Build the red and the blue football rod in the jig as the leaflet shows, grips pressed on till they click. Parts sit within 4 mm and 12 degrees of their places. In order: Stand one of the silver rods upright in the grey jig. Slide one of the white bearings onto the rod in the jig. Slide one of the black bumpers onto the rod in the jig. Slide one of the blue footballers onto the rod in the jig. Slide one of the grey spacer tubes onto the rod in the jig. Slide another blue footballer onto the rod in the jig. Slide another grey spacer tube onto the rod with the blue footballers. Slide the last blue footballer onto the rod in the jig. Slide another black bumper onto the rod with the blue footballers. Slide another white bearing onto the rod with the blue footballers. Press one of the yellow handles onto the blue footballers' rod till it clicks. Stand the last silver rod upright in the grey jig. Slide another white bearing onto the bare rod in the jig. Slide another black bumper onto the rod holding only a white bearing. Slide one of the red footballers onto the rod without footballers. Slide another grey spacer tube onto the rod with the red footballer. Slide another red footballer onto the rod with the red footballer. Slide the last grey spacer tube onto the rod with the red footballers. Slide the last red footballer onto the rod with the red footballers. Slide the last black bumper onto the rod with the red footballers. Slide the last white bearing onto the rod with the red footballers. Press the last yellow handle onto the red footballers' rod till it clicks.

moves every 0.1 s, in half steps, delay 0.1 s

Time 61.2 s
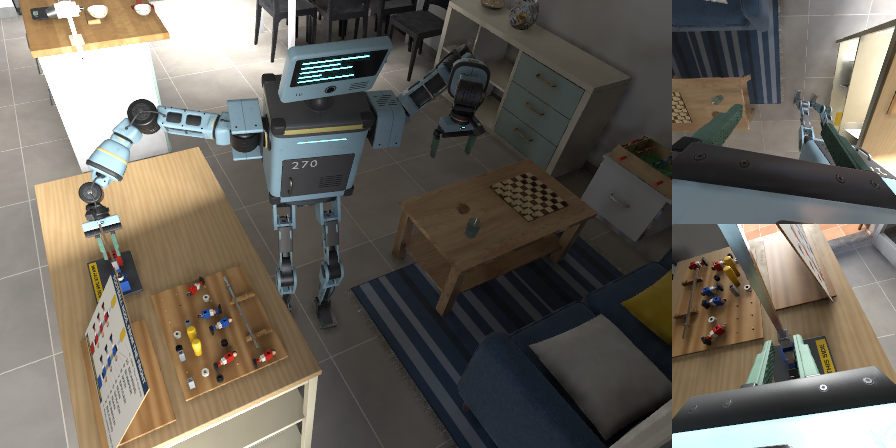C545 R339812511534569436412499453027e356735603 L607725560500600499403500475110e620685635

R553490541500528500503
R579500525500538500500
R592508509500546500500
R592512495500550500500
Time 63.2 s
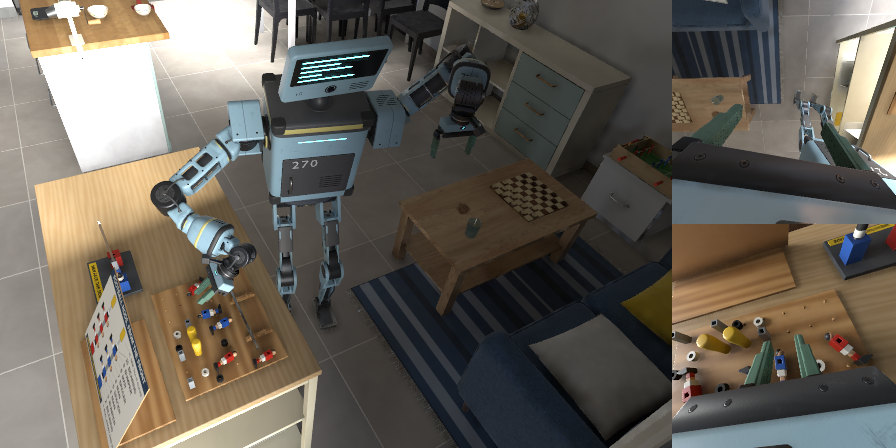C545 R411829482433568471459498591030e386772538 L607725560500600499403500475110e620685635

hold
hold
hold
hold
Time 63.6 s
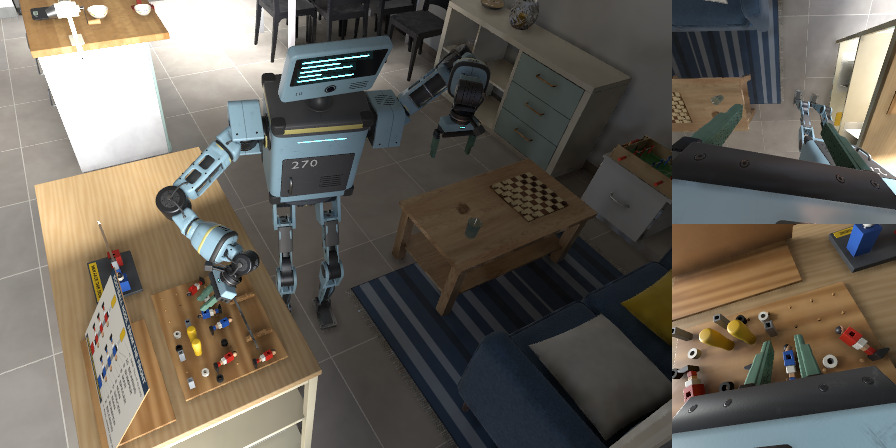C545 R413831480433568471459498591030e389774537 L607725560500600499403500475110e620685635

hold
R500518500
R500538500
R500550500
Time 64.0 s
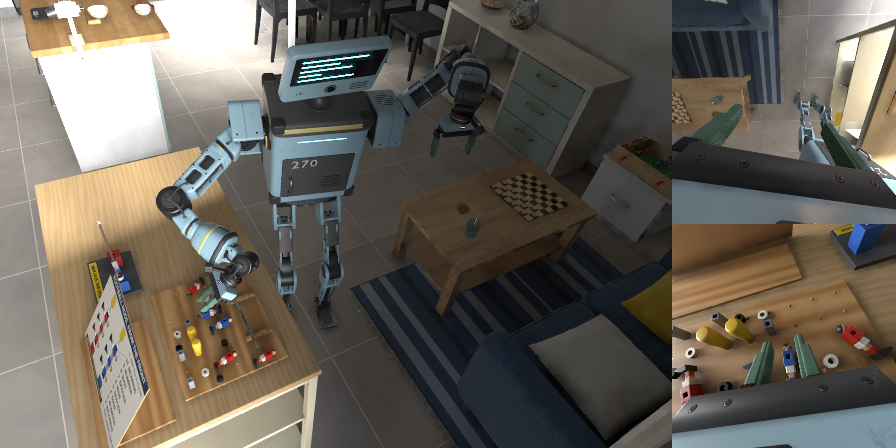C545 R413833480433568471459498591030e389775537 L607725560500600499403500475110e620685635

R501550498
R500542500
R502530501
hold
